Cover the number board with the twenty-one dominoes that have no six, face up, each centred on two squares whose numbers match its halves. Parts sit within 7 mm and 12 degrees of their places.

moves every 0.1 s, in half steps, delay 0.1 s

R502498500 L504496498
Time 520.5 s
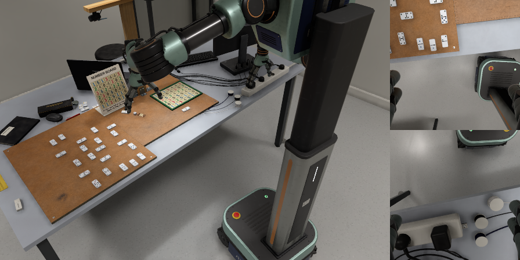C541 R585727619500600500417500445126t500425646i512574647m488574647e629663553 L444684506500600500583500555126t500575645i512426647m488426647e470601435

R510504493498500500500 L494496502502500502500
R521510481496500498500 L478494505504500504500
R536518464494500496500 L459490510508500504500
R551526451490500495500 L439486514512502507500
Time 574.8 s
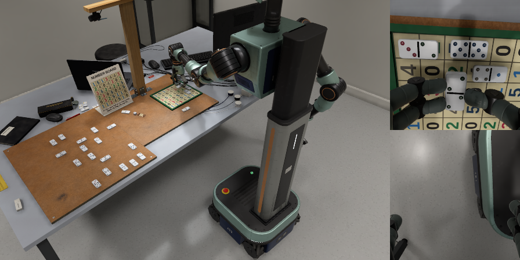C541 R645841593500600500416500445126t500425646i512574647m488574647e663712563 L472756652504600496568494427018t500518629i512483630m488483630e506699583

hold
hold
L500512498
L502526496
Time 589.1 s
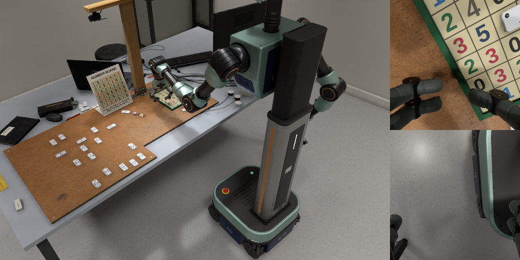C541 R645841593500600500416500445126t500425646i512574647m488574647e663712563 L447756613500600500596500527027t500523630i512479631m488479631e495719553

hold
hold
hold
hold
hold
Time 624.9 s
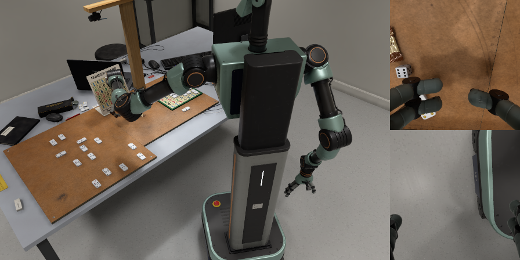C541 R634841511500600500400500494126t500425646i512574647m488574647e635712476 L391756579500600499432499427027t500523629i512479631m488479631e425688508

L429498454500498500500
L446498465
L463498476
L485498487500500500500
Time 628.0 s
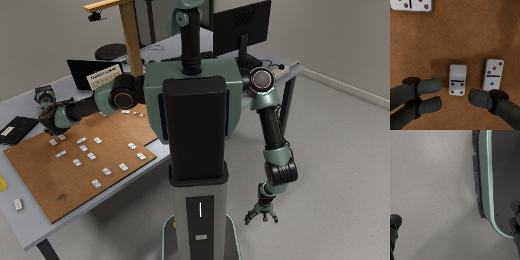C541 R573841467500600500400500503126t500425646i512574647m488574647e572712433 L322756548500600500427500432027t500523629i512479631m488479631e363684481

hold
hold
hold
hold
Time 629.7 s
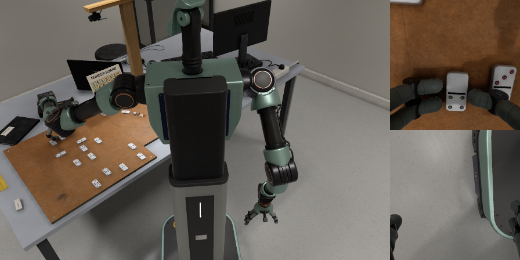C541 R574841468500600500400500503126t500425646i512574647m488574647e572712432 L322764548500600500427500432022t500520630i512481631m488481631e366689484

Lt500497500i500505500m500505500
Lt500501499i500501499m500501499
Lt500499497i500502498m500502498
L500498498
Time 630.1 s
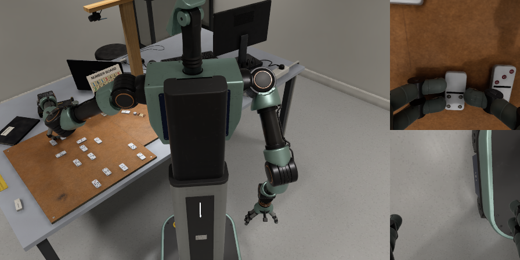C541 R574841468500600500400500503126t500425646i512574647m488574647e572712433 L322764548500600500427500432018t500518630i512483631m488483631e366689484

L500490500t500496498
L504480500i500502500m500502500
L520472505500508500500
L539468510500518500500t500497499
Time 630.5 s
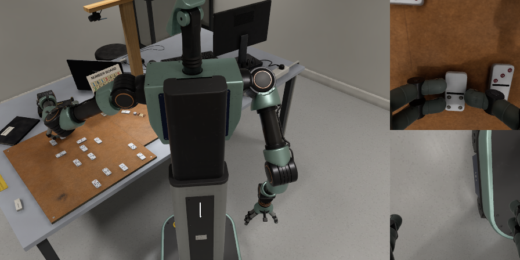C541 R574841468500600500400500503126t500425646i512574647m488574647e572712433 L323762548500600500426500432018t500518629i512483630m488483631e365687482

L565472518500530498500
L585476525502540498500
L596484530502544498500
L606490534500550498500
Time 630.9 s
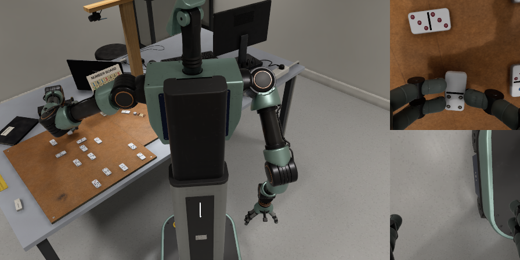C541 R574841468500600500400500503126t500425646i512574647m488574647e572712432 L337756552500600501412501453018t500518629i512483631m488483631e363685478

L606494538500550498500
L604496540500550496500
L602498540500550496500
L606500544500552498500
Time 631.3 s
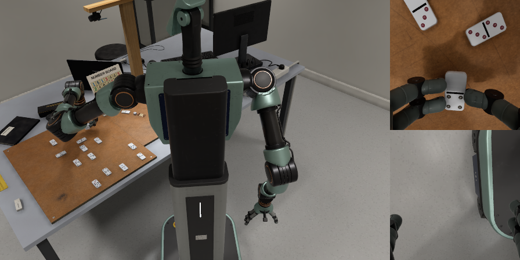C541 R574841468500600500400500503126t500425646i512574647m488574647e572712432 L360756561503600500401503489018t500518629i512483631m488483631e371698483

L603498546500550498500
L601498548500550498500
L601498550498550498500
L601498552498550498500
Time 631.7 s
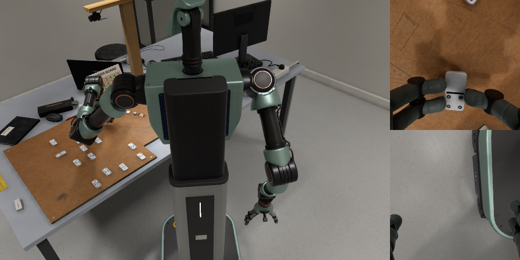C541 R574841468500600500400500503126t500425646i512574647m488574647e572712432 L382756571504600499404504527018t500518629i512483631m488483631e388713496

L601498554500550498500
L597500552500550498500
L597500556498552498500
L593498558498550500500
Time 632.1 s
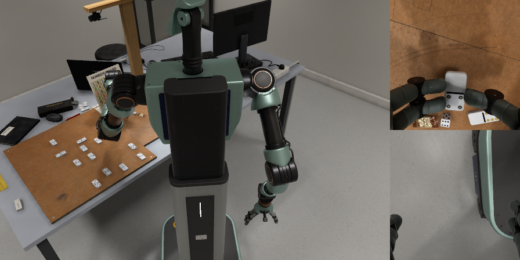C541 R574841468500600500400500503126t500425646i512574647m488574647e572712432 L404756583505600497421506561018t500518629i512483631m488483631e410719511

L593498560500550500500
L593498560500550500500
L587498559498548500500
L577498555498544500500
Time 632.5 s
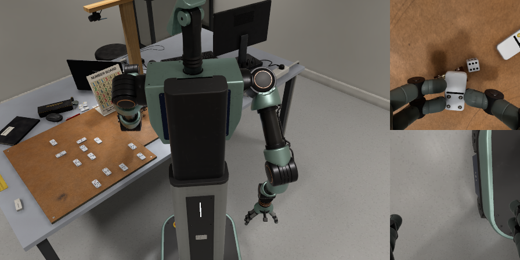C541 R574841468500600500400500503126t500425646i512574647m488574647e572712433 L424756596503600494449507585018t500518629i512483631m488483631e429716525

L558498541500534498500
L537498526502522498500t500497499i500503498m500503498
L517496511502510500500
hold
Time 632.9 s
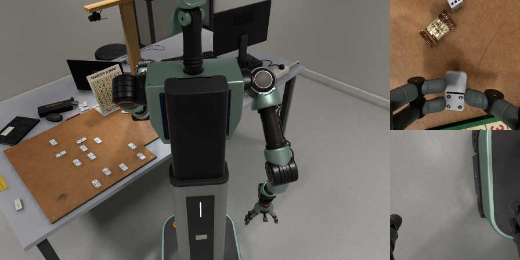C541 R574841468500600500400500503126t500425646i512574647m488574647e572712433 L435756604502600492469508595018t500518629i512483631m488483631e437711531

hold
hold
hold
hold
L496500498
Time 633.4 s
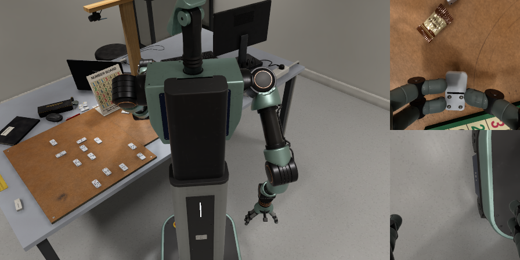C541 R574841468500600500400500503126t500425646i512574647m488574647e572712432 L435756604502600492469508595018t500518630i512484630m488484630e437711531

hold
hold
hold
B501498501
B504493505
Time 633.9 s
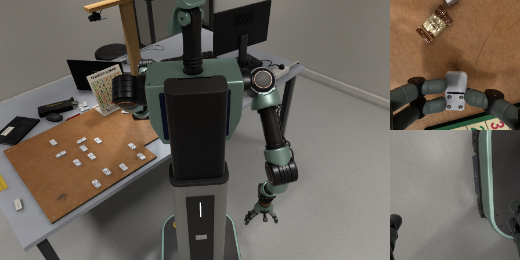C541 R574841468500600500400500503126t500425646i512574647m488574647e572712433 L435756604502600492469508595018t500518630i512484630m488484630e436711531

L500498498 B509485510
B515477515
B520469520
B524462525
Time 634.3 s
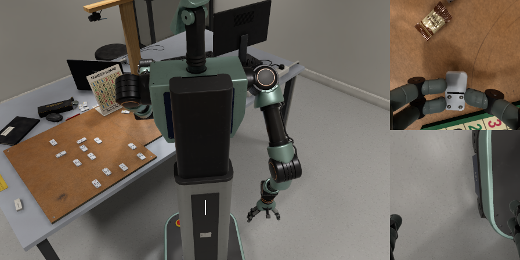C541 R581841475500600500400500499126t500425646i512574647m488574647e582712442 L436756607503600493466508594018t500518630i512484630m488484630e442711534

B528457529
B532452532
B534448535
B535446537
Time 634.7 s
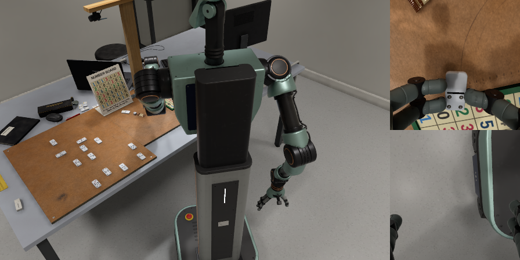C541 R598841497500600500400500490126t500425646i512574647m488574647e603712465 L442756615503600493458508590018t500518630i512484630m488484630e455711544

B538443539
B539442539
B538442539
B538443538
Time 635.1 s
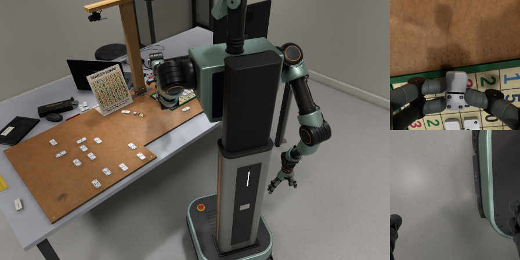C541 R617841527500600500402500479126t500425646i512574647m488574647e626712496 L448756626504600493447508585018t500518630i512484630m488484630e469711557

B536446536
B534449535
B530454532
B528458529
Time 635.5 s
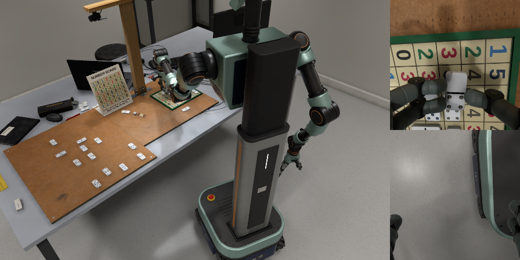C541 R631841557499600500405499468126t500425646i512574647m488574647e642712526 L453756637505600494438508578018t500518630i512484630m488484630e481711570

B523463524
B519470520
B514478514
B510485510
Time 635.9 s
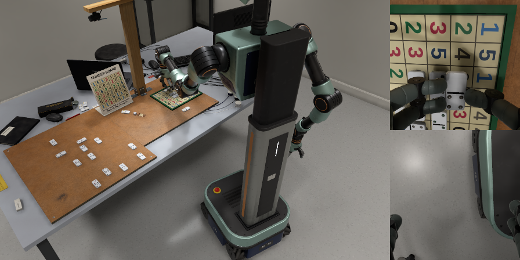C541 R638842576499600500408499462126t500425646i512574647m488574647e651712545 L455756644505600494433508574018t500518630i512484630m488484630e487711578

hold
hold
hold
hold
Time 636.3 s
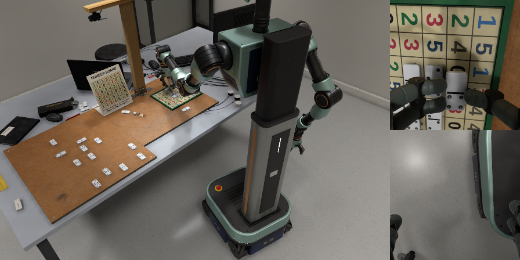C541 R639841580500600500408500461126t500425646i512574647m488574647e652712547 L455756645505600494432508573018t500518630i512484630m488484630e487711579

hold
hold
Lt500496498i500502500m500502500
hold
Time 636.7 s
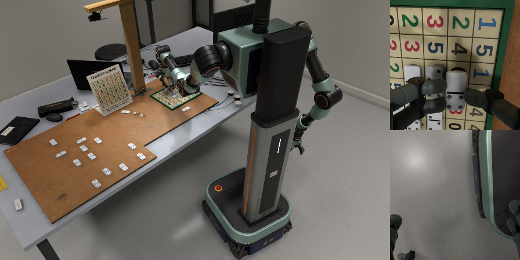C541 R639841580500600500408500461126t500425646i512574647m488574647e652712547 L455756645505600494432508573018t500518630i512484630m488484630e487711579

hold
hold
L502512502500498500500
L502524504500496500500
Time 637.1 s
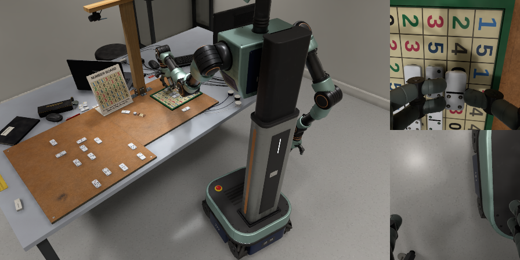C541 R639841580500600500408500461126t500425646i512574647m488574647e652712547 L455756645505600494432508573018t500518630i512483631m488483631e487711579

L502526502500496500500
L502522500
L502514496
hold
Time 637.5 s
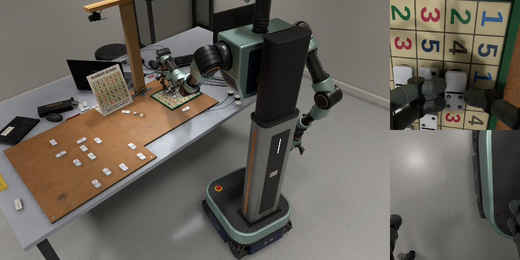C541 R639841580500600500408500461126t500425646i512574647m488574647e652712547 L455762646505600494431508572018t500518630i512483631m488483631e488712579

hold
L500496498t500498499i500502499m500502499
Lt500500501i500501500m500501500
L500494500t500502500i500498500m500498500
L500494500t500503500i500497500m500497500
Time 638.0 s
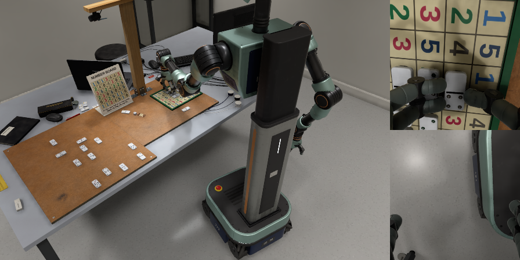C541 R639841580500600500408500461126t500425646i512574647m488574647e652712547 L455762646505600494431508572018t500518630i512483631m488483631e488712579

L500488498t500504500i500495500m500495500
L498482496t500503500
L489480483500494500500
L476480467500486500500
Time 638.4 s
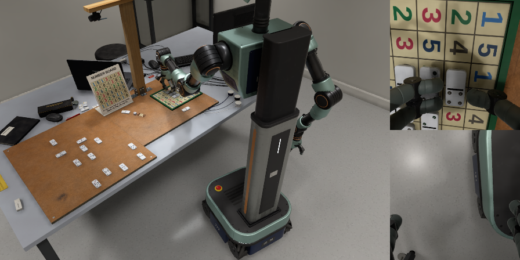C541 R639841580500600500408500461126t500425646i512574647m488574647e652712547 L455759646505600494430508571026t500522630i512479631m488479631e487712578

L461484448502478500500
L448486433502474502500
L439490420500468502500
L435494414500466500500i500500499m500500499
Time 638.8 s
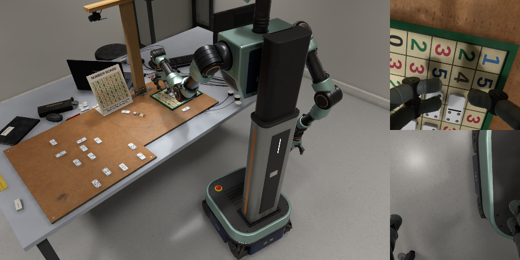C541 R639841580500600500408500461126t500425646i512574647m488574647e652712547 L446756634505600496419506558027t500522630i512478631m488478631e479716567

L433498412502464500500
L433498414502464502500
L431498412500464502500
L435498414500466500500
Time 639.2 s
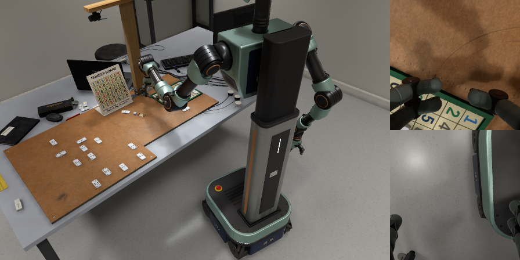C541 R639841580500600500408500461126t500425646i512574647m488574647e652712547 L431756615505600498406505534027t500522630i512478630m488478630e467717548

L433498412500464502500
L433498414500464502500
L433498412500464502500
L435498414500466502500
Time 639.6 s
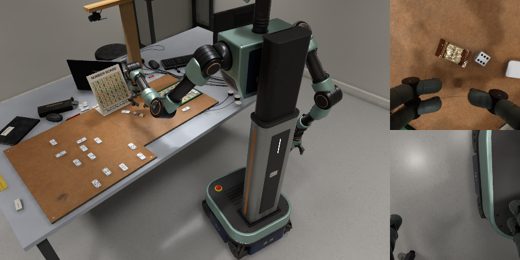C541 R639841580500600500408500461126t500425646i512574647m488574647e652712547 L416756596504600499400504508027t500522630i512478630m488478630e455710529

L433498414500464502500
L435498414500464502500
L435498414500464502500
L435498416500464502500
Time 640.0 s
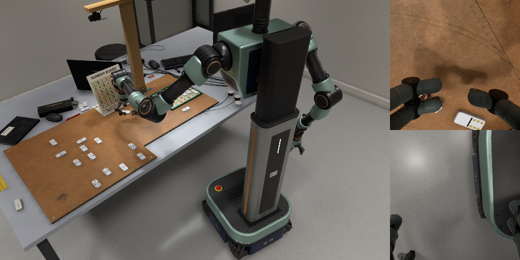C541 R639841579500600500408500461126t500425646i512574647m488574647e652712547 L401756577503600500402503481027t500522630i512478630m488478630e447698513

L433498416500466502500
L435496414500466502500
L433496414500464502500
L435498414500464502500
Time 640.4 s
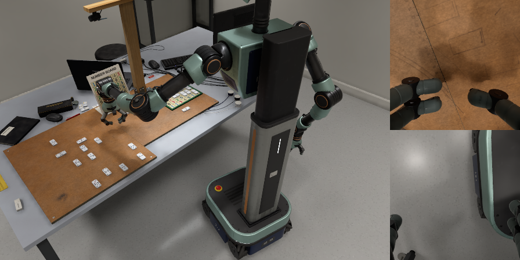C541 R639841579500600500408500461126t500425646i512574647m488574647e652712547 L387756559502600500410502456027t500522630i512478630m488478630e443686504

L441498420498468502500
L446498429498470502500
L459498447498476502500
L474498464498486502500
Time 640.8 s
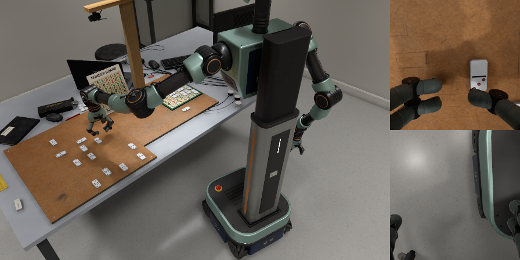C541 R639841579500600500408500461126t500425646i512574647m488574647e652712547 L374756542501600500424501436027t500522630i512478630m488478630e441683504

L487498483500494502500
L496496494500498502500
L502496500
hold
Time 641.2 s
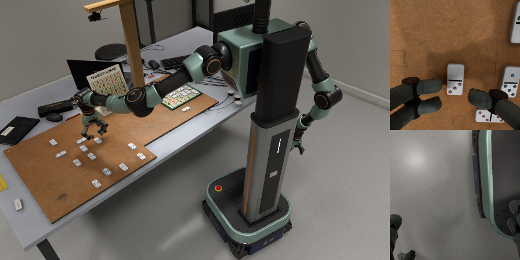C541 R639841579500600500408500461126t500425646i512574647m488574647e652712547 L371756539500600500427500432027t500522630i512478630m488478630e441682504

hold
hold
L502498502
L504498504
hold
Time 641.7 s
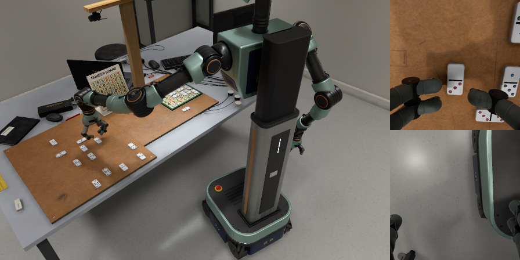C541 R639841579500600500408500461126t500425646i512574647m488574647e652712547 L371756539500600500427500432027t500522630i512478630m488478630e441682504

hold
hold
L502518498
L500536498500498500500
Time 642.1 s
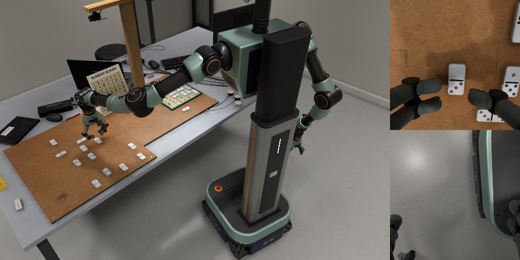C541 R639841579500600500408500461126t500425646i512574647m488574647e652712547 L371757539500600500427500432027t500522630i512478630m488478630e441683504

L500538500
L500524500
L502512500
hold
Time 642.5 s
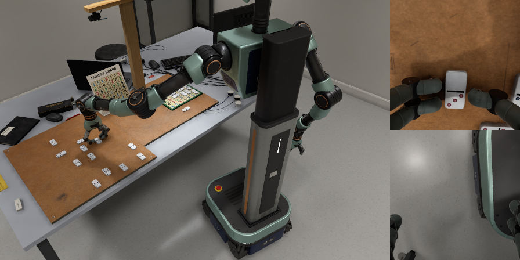C541 R639841579500600500408500461126t500425646i512574647m488574647e652712547 L371764539500600500427500431027t500522630i512478630m488478630e442688508

L502498500
hold
Lt500496500i500504500m500504500
Lt500495500i500505500m500505500
hold
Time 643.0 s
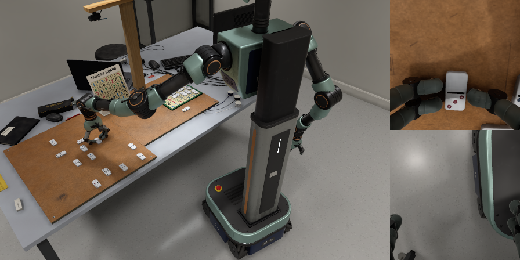C541 R639841579500600500408500461126t500425646i512574647m488574647e652712547 L371764539500600500427500431021t500519630i512481630m488481630e442688508

Lt500497500i500505500m500505500
Lt500502500i500505500m500505500
Lt500501499i500500499m500500499
Lt500498498i500500499m500500499
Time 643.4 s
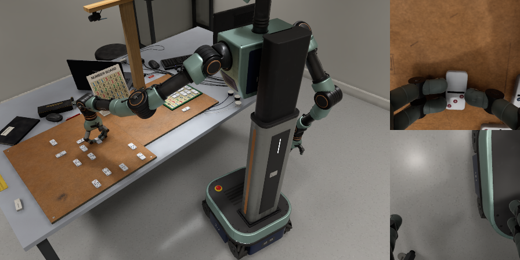C541 R639841579500600500408500461126t500425646i512574647m488574647e652712547 L371764539500600500427500431018t500520630i512485631m488485630e442688508

Lt500496498i500500499m500500499
L502496500i500502500m500502500
L502490500i500503499m500503499
L504482502
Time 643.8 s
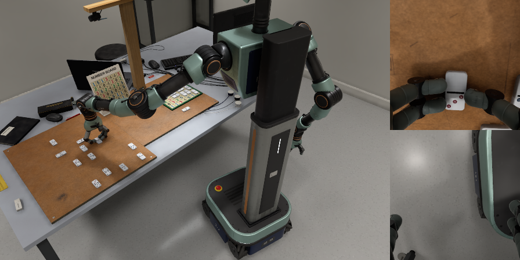C541 R639841579500600500408500461126t500425646i512574647m488574647e652712547 L371763539500600500427500431018t500518629i512484630m488484630e442687507

L513472515500494500500
L526468532500488500500
L545470553498482502500
L558476568498474502500
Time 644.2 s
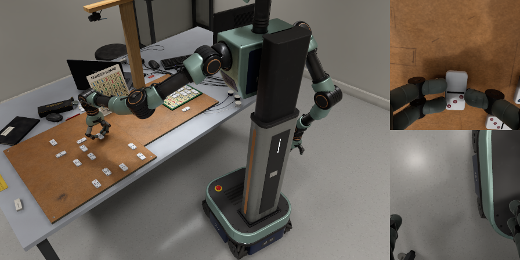C541 R639841579500600500408500461126t500425646i512574647m488574647e652712547 L376758546499600499433499426018t500519629i512484630m488484630e442684503

L566484578500470500500
L569492582500468500500
L573496588500466500500
L571496588500466500500
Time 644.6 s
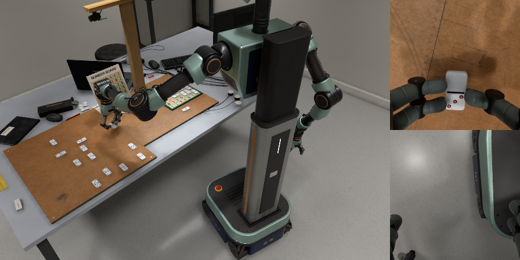C541 R639841579500600500408500461126t500425646i512574647m488574647e652712547 L391756563499600498453498412018t500519629i512484630m488484630e444690505

L571498588498466500500
L571498586498468500500
L573498586498468500500
L573498588500466500500
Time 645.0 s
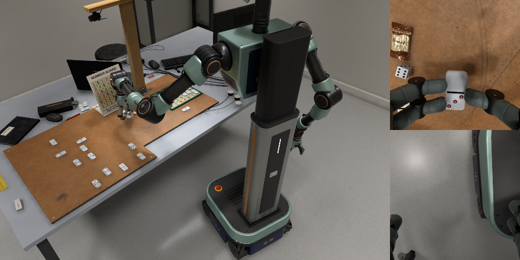C541 R639841580500600500408500461126t500425646i512574647m488574647e652712547 L406756582499600497476497403018t500519629i512484630m488484630e451705519

L573498588500466500500
L571498586498468500500
L571498586498468500500
L573498588498466500500
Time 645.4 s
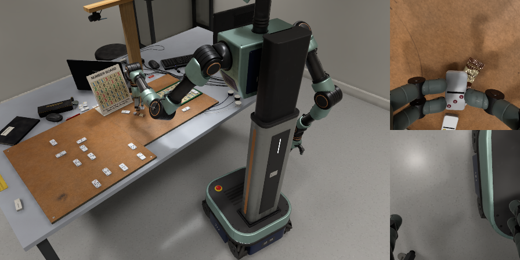C541 R639841580500600500408500461126t500425646i512574647m488574647e652712547 L421756601500600496500496400018t500519629i512484630m488484630e461715538

L573498588498466500500
L571498586498466500500
L571500584498468500500
L571500584500468500500
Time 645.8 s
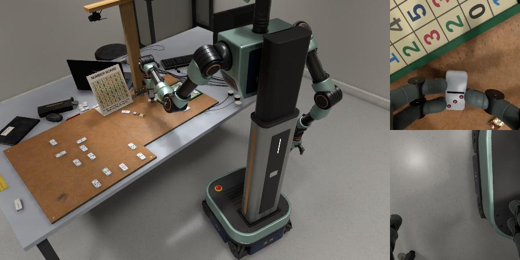C541 R639841580500600500408500461126t500425646i512574647m488574647e652712547 L437756621502600494526494404018t500519629i512484630m488484630e475718558

L571498584500468500500
L571498586498466500500
L571498584498468500500
L571498586500468500500
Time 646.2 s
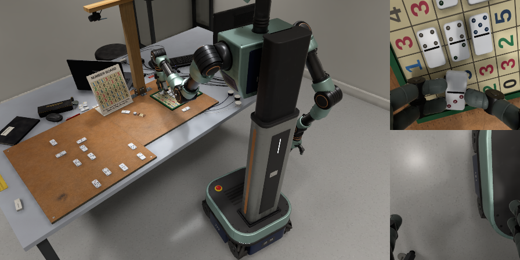C541 R639841580500600500408500461126t500425646i512574647m488574647e652712547 L453756640504600493549492413018t500519629i512484630m488484630e487714575

L566498578500470500500
L558496570500472500500
L545496555502478500500
L530498534502486500500
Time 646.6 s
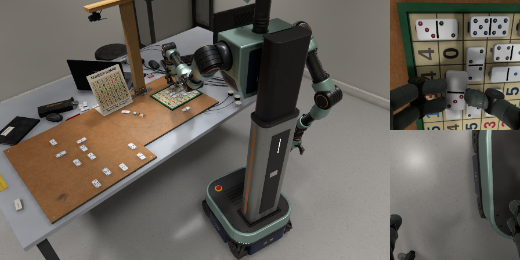C541 R639841580500600500408500461126t500425646i512574647m488574647e652712547 L465756655505600493566492425018t500519629i512484630m488484630e493706586

L515498515
hold
hold
hold
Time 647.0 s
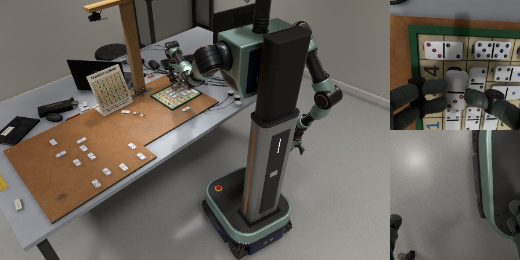C541 R639841580500600500408500461126t500425646i512574647m488574647e652712547 L467756657505600494568492427018t500519629i512484630m488484630e494705588

hold
L498500496
L498500496500498500500
hold
hold
